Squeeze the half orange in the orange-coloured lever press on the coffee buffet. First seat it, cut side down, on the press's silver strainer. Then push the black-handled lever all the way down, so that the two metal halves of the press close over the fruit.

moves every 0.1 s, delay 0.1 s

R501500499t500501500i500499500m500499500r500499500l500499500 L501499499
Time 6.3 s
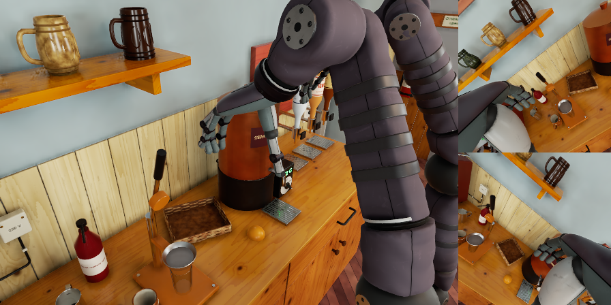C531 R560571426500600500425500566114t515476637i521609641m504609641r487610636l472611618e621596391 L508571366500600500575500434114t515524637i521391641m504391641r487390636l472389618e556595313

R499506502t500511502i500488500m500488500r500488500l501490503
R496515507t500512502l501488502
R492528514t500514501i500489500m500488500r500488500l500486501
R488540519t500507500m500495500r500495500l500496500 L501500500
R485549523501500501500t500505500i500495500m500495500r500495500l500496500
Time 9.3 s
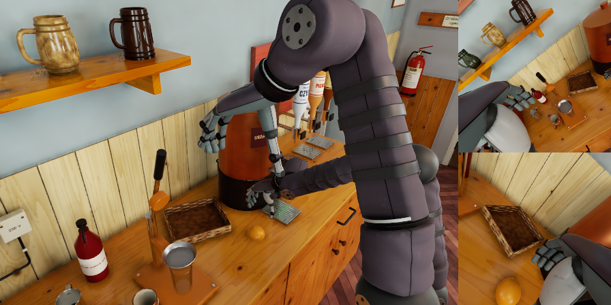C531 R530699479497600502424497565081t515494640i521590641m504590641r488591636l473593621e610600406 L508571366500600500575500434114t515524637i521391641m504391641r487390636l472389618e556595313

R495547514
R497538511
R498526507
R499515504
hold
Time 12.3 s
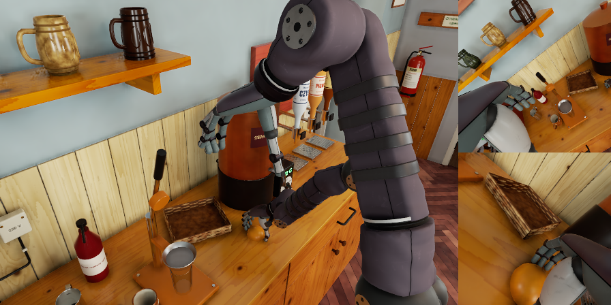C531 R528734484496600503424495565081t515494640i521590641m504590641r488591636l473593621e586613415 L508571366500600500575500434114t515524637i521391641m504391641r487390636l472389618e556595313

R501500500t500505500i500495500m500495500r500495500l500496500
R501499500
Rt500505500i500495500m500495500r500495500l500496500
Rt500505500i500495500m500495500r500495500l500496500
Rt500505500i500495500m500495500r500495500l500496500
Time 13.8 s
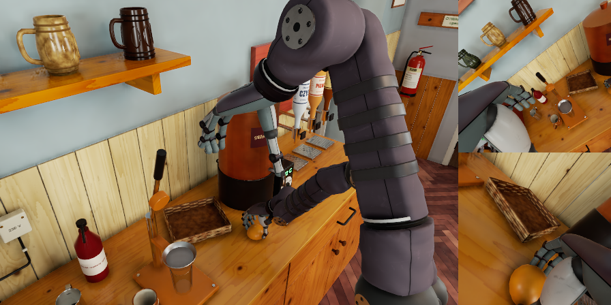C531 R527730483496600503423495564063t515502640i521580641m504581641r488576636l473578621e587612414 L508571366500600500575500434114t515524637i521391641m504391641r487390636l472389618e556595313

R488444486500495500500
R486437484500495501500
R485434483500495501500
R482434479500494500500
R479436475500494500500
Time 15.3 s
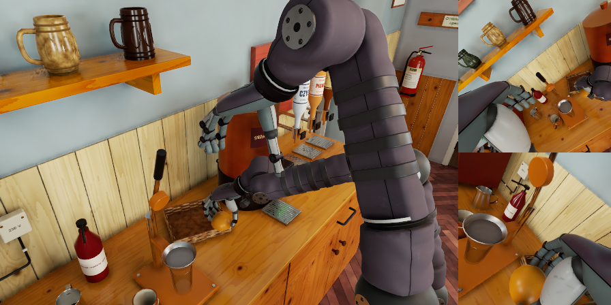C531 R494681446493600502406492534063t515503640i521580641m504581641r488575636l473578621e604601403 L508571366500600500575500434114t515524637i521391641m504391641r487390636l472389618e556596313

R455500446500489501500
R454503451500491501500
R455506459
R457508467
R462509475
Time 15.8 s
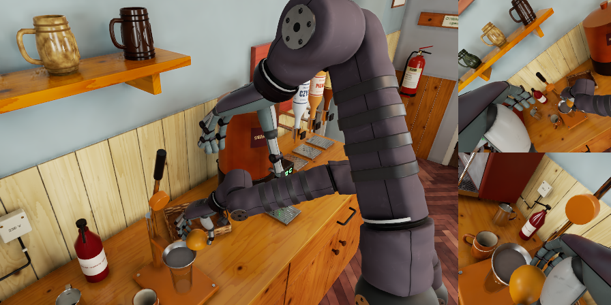C531 R473682424492600502403492521063t515503640i521580641m504581641r488575636l473578621e591605398 L508571366500600500575500434114t515524637i521391641m504391641r487390636l472389618e556596313

R469508482
R478506487
hold
hold
hold
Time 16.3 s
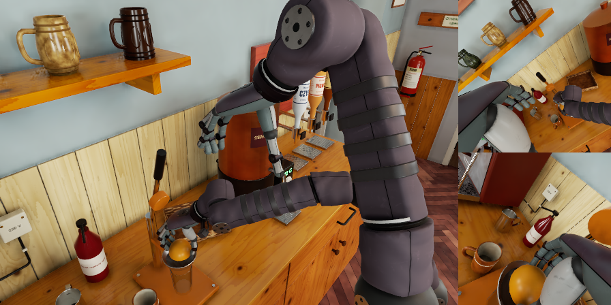C531 R462685418492600501402492521063t515503640i521580641m504581641r488575636l473578621e580610395 L508571366500600500575500434114t515524637i521391641m504391641r487390636l472389618e556596313

hold
R501498500
hold
R500501500
R500507500
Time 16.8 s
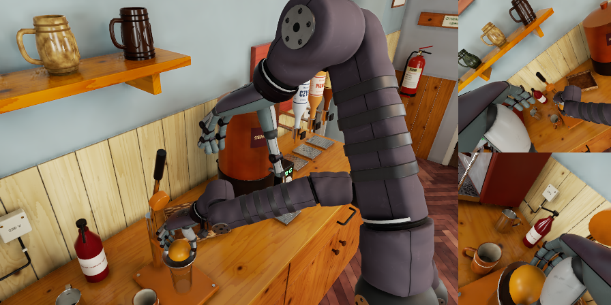C531 R462685418491600501403491521063t515503640i521580641m504581641r488575636l473578621e580610394 L508571366500600500575500434114t515524637i521391641m504391641r487390636l472389618e556596313

R500512500
R500514500
R501513500
R501511500
R501508500
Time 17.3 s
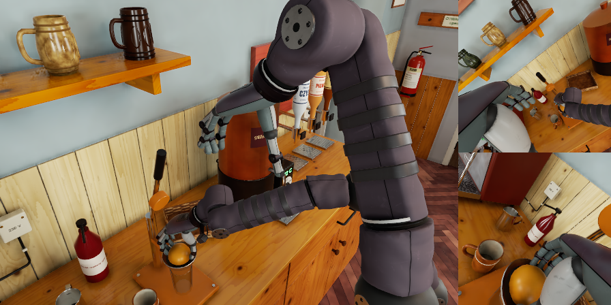C531 R461690418491600501403491520062t515503640i521580641m504581641r488575636l473578621e578611394 L508571366500600500575500434114t515524637i521391641m504391641r487390636l472389618e556596313

hold
hold
hold
hold
Rt501506500i500496500m500498500
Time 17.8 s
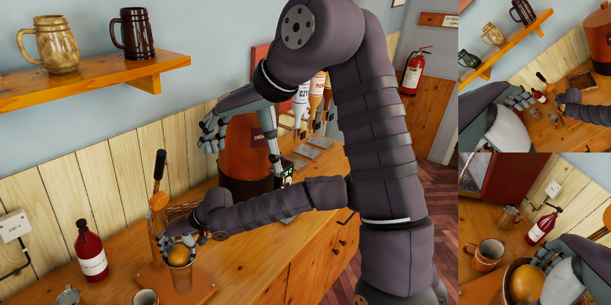C531 R461692418491600501403491520062t515503640i521580641m504581641r488575636l473578621e578611394 L508571366500600500575500434114t515524637i521391641m504391641r487390636l472389618e556596313

R503498500t500499500i500499500m500499500
R503494500t500498500i500502500m500502500r500502500l500502500
R503490500t500495500i500504500m500504500r500505500l500505500
R502489500t500491500i500507500m500507500r500513500l500511500
R502492500t499490499m500506499r500511500l500510500
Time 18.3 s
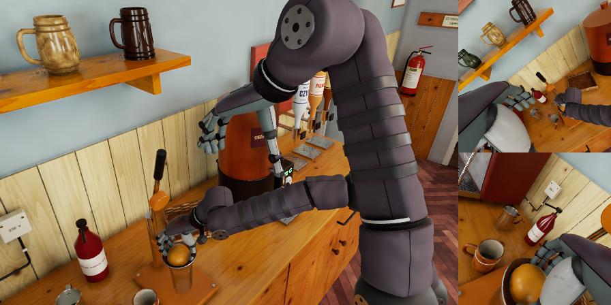C531 R461690418491600501403491521068t516502640i521585641m504585641r488579636l473582621e578611394 L508571366500600500575500434114t515524637i521391641m504391641r487390636l472389618e556596313

Ri500502500m500502500
Rt499493499m500499500
Rm500498500l500501500
Rt499494499
R503494500
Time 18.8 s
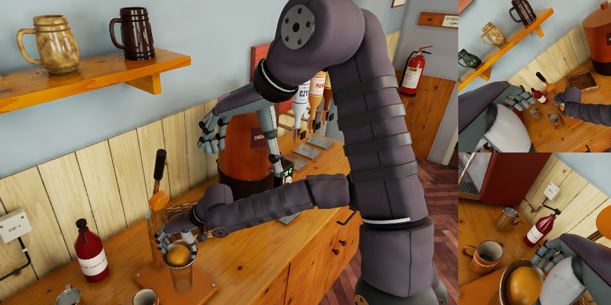C531 R461689418491600501403491521075t515498640i521588641m504588641r488588636l473590621e579611394 L508571366500600500575500434114t515524637i521391641m504391641r487390636l472389618e556596313

R503482500t499493499
R505468501499500501500
R509456503497500502500t500501500
R517450508492500505500t500504501
R528449513487500508500t500504501
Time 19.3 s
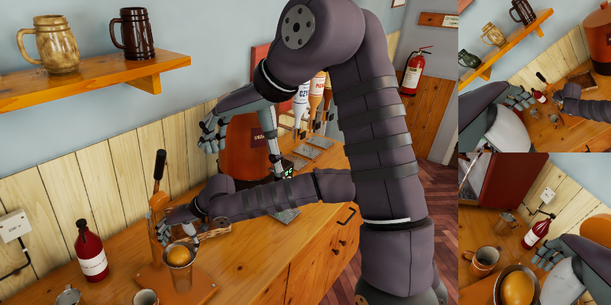C531 R462679418490599500403490521080t515493639i521588641m504588641r488588636l473591621e582609395 L508571366500600500575500434114t515524637i521391641m504391641r487390636l472389618e556596313

R534449518482501510500
R536449520480501511500
R531449520479501512500t500501500
R522451518478501512500
R513452517478501512500
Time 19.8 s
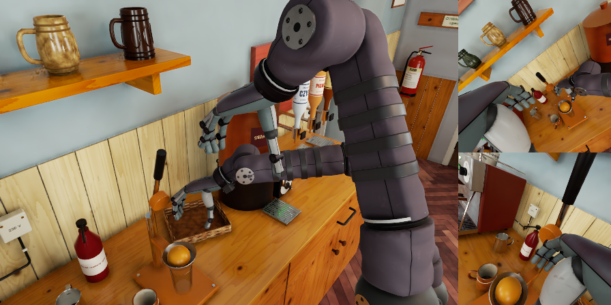C531 R474659424476594476405482525077t515496640i521588641m504588641r488588636l473591621e599604407 L508571366500600500575500434114t515524637i521391641m504391641r487390636l472389618e556596313

R505454516478501512500
R499455515478501513500
R494455514478502513500
R491455514478502513500
R489454514478502512500
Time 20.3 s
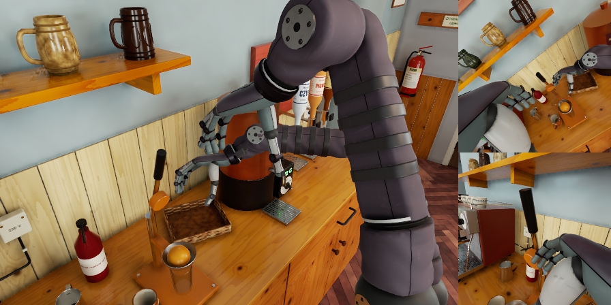C531 R473640429459577451410474534076t515496640i521588641m504588641r488588636l473591621e605606416 L508571366500600500575500434114t515524637i521391641m504391641r487390636l472389618e556596313

R488455514478501512500
R487455514478501513500
R487455513478501513500
R487456512478502513500
R485460506479502512500
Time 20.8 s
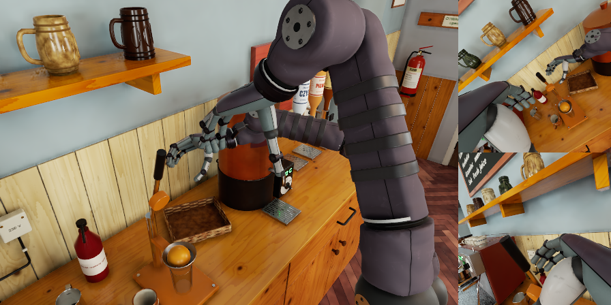C531 R467620434447551432415470544076t515496640i521588641m504588641r488588636l473591621e602610423 L508571366500600500575500434114t515524637i521391641m504391641r487390636l472389618e556596313

R480468497481501511500
R474480483486501508500
R469495469491501505500
R470506459
R474512456
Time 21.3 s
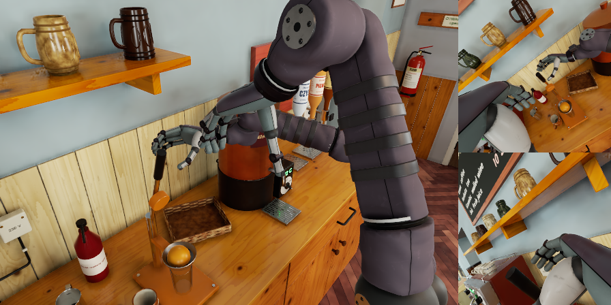C531 R457610429441529425419470551076t515496640i521588641m504588641r488588636l473591621e595615426 L508571366500600500575500434114t515524637i521391641m504391641r487390636l472389618e556596313

R481514460
R488512467
R494509475
hold
hold
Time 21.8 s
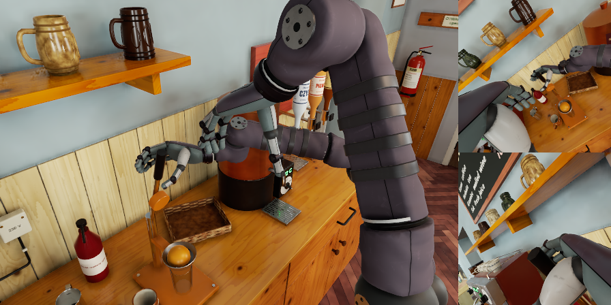C531 R450615416441528424420470552076t515496640i521588641m504588641r488588636l473591621e592615423 L508571366500600500575500434114t515524637i521391641m504391641r487390636l472389618e556596313

hold
hold
R505502494501499501500t500505500i500495500m500494500r500494500l500495500
R511506489503497502500t500511500i500488500m500488500r500488500l500489500
R517510484506495503500t500511500i500488500m500488500r500488500l500489500
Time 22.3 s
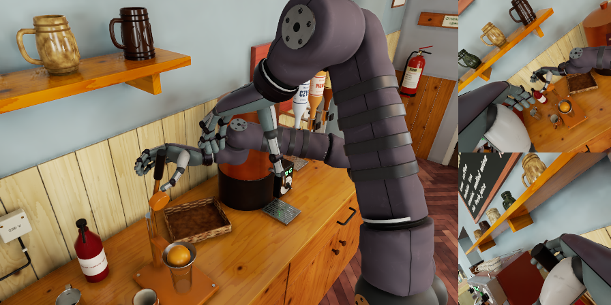C531 R451616414441528424420470551070t515499640i521585641m504584641r488585636l473587621e592614423 L508571366500600500575500434114t515524637i521391641m504391641r487390636l472389618e556596313

R523514481508492504500t500509500i500488500m500488500r500488500l500489500
R530521475512489506500t500506500i500499500m500489500r500489500l500501500
R537528468515487507500t500505500m500495500r500495500l500502500
R540534465517487507500t500505500m500496500r500496500
R539538465518486507500t500507500i500499500l499500500
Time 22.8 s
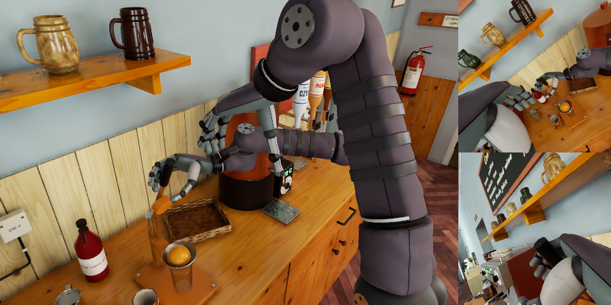C531 R461623407448536422417458536047t515513640i521581641m504568641r488568636l473584620e599614427 L508571366500600500575500434114t515524637i521391641m504391641r487390636l472389618e556595313

R537543466519486506500t500503499i500494499m500497499r500500499l500499500
R535546467520487506500t501515497i499486498m500495498r500501500
R532550469521487505500t502527493i499479496m500492497r500499500l500496501
R530552470521487504500t503528492i499481496m500492497r500496499
R527554474522488503500t502521493i500481496m500489498r500495499
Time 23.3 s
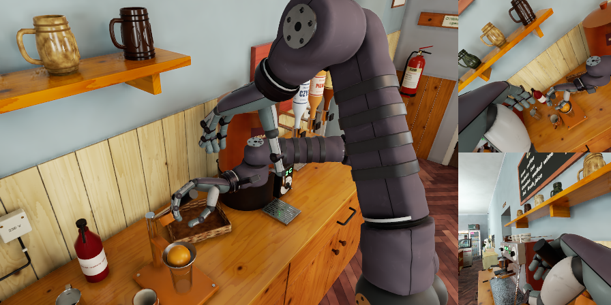C531 R475640397457553427417444508011t516537635i520567638m504559638r488567636l472585620e607614432 L508571366500600500575500434114t515524637i521391641m504391640r487390636l472389618e556595313

R526556477522489503500t498477506i501501504m500508503r500500501l500485501
R523558481523490503500r500502501l500483500
R521560484524491503500i501507504l500483499
R519561488524493502500l500485498
R517563491523494502500i500502501l501486499
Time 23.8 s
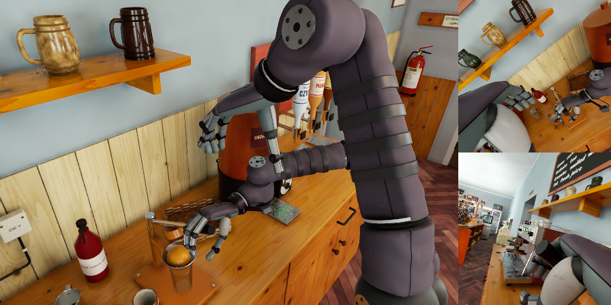C531 R483661390464573442421443478032t515519640i521567642m504566640r488566636l472573620e609614432 L508571366500600500575500434114t515524637i521391641m504391641r487390636l472389618e556595313

R515564495523496501500i500501500l501487499
R512566497522497501500i500499499
R508563499519498502500i500498498
R504559500516499503500l501492500
R501552501512500505500
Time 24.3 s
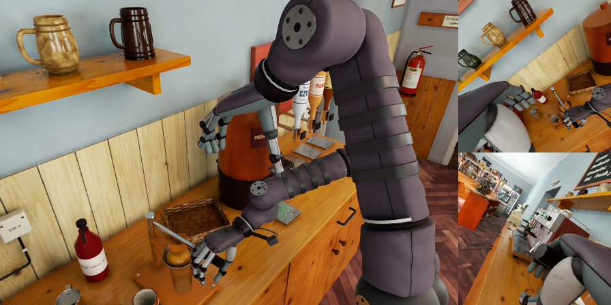C531 R487685390463586466425451456032t515518640i521566641m504566640r488566636l472565620e608614431 L508571366500600500575500434114t515524637i521391641m504391641r487390636l472389618e556596313

R499547502509501506500l501495500
R498540503506501506500l500496500
R498538503504501505500l500497501
R498537504503501503500
R499536504501501502500
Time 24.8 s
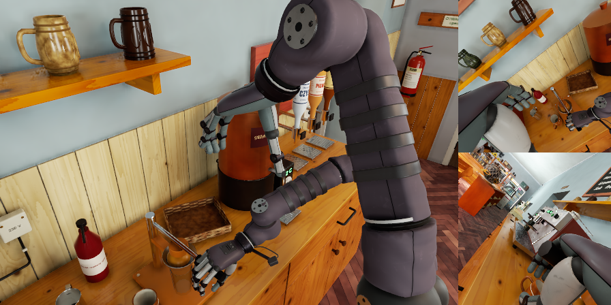C531 R485697391453586480431450447032t515518640i521566640m504566640r488566636l472569621e605620438 L508571366500600500575500434114t515524637i521391641m504391641r487390636l472389618e556595313

R500531504499501500500
hold
hold
Rl501490499
hold
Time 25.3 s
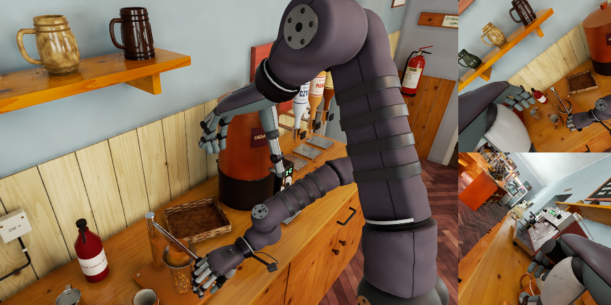C531 R484700392450585485433451444032t515518640i521566640m504566640r488566636l472571621e604623440 L508571365500600500575500434114t515524637i521391641m504391641r487390636l472389618e555595313

Rl501490499
hold
hold
R504511502492502496500t500494500i500506500m500506500r500506500l501497501
R506500502491502494500t500482500i500518500m500518500r500514500l502504502
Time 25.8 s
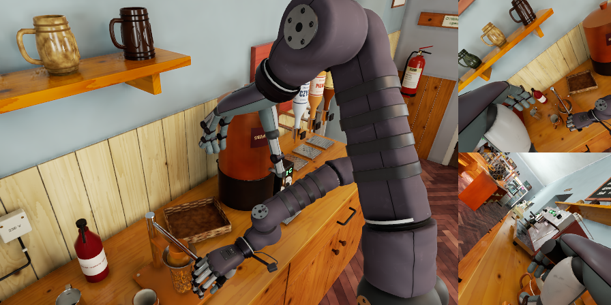C531 R484700392450585485433451444033t515518640i521566640m504566640r488566636l472569620e604623440 L508571365500600500575500434114t515524637i521391641m504391641r487390636l472389618e556596313

R509485502490501493500t500474500i500528500m500523500r500522501l501519504
R511470503490501493500t500473500i500526500m500526500r500526500l502524502e514477480
R513453504492501495500l501521499e522471474
R515440505t500493499r500510499l500516496e529469470
R518436507497501499500l500506497e534470469
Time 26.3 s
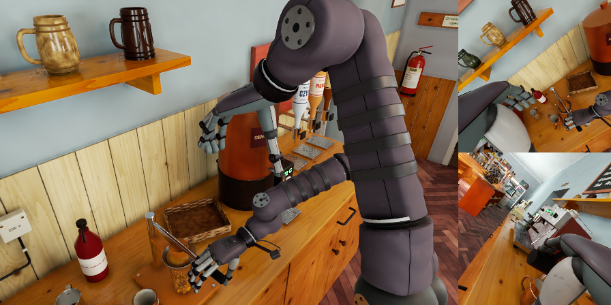C531 R488690393457588477428452449099t515485640i522599641m504599641r488598636l473600623e608616434 L508571366500600500575500434114t515524637i521391641m504391640r487390636l472389618e556596314

R520436510l500502498
R522439512l500499500
R522443511l500499500
R520451510
R517460508
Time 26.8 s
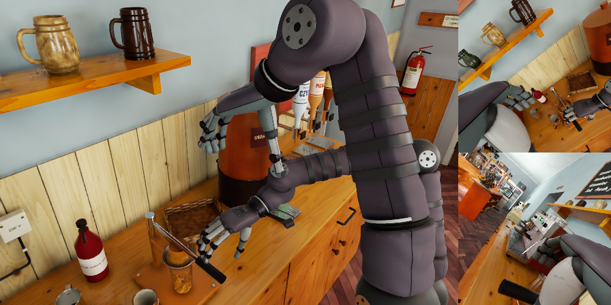C531 R496666396457587476428451451100t515485639i522599641m504600641r488600636l473603621e622605421 L508571366500600500575500434114t515524637i521391641m504391640r487390636l472389618e556595313

R512474505
hold
R503494500
hold
hold
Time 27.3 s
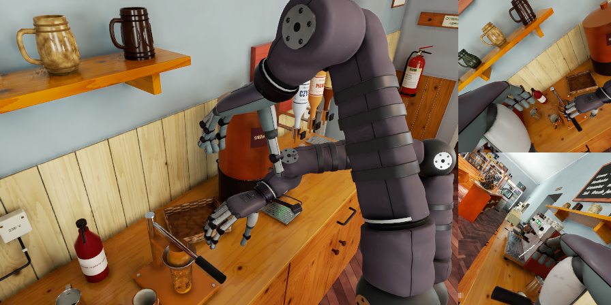C531 R500657398458587476428451451100t515485639i522599641m504600641r488600636l473603620e627602416 L508571366500600500575500434114t515524637i521391641m504391641r487390636l472389618e556595313

hold
hold
hold
hold
hold
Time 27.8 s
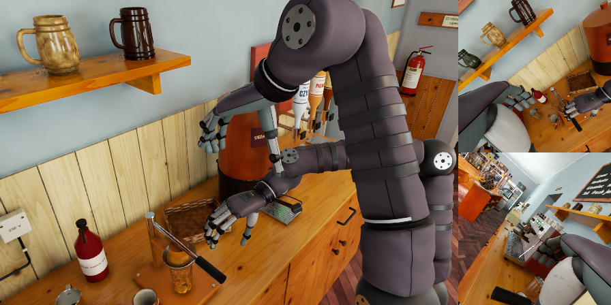C531 R500657398458587476428451451100t515485639i522599641m504600641r488600636l473603620e627602416 L508571366500600500575500434114t515524637i521391641m504391641r487390636l472389618e556595313

hold
hold
hold
hold
hold
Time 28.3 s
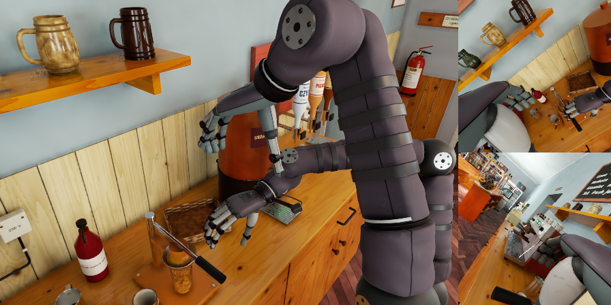C531 R500657398458587476428451451100t515485639i522599641m504600641r488600636l473603620e627602416 L508571366500600500575500434114t515524637i521391641m504391641r487390636l472389618e556595313

hold
hold
hold
hold
hold
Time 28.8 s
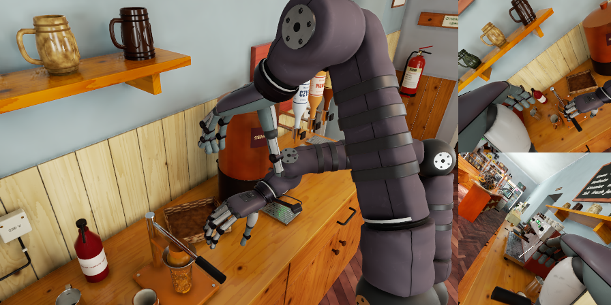C531 R500657398458587476428451451100t515485639i522599641m504600641r488600636l473603620e627602416 L508571366500600500575500434114t515524637i521391641m504391641r487390636l472389618e556595313

hold
hold
hold
hold
hold
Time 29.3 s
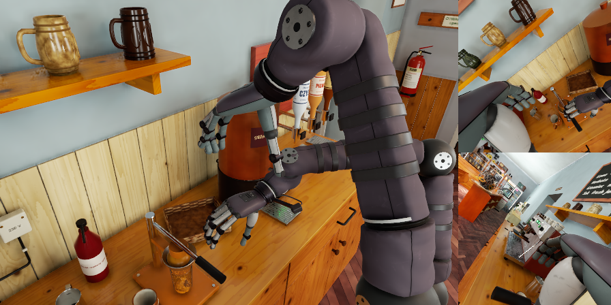C531 R500657398458587476428451451100t515485639i522599641m504600641r488600636l473603620e627602416 L508571366500600500575500434114t515524637i521391641m504391641r487390636l472389618e556595313

hold
hold
hold
hold
hold
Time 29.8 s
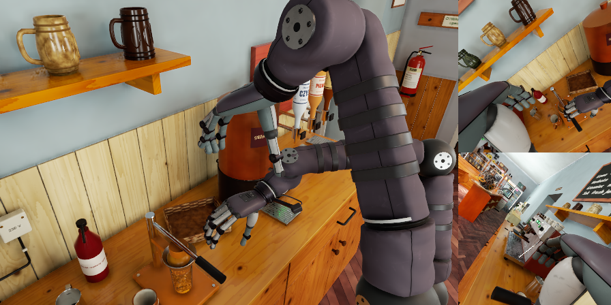C531 R500657398458587476428451451100t515485639i522599641m504600641r488600636l473603620e627602416 L508571366500600500575500434114t515524637i521391641m504391641r487390636l472389618e556595313

done
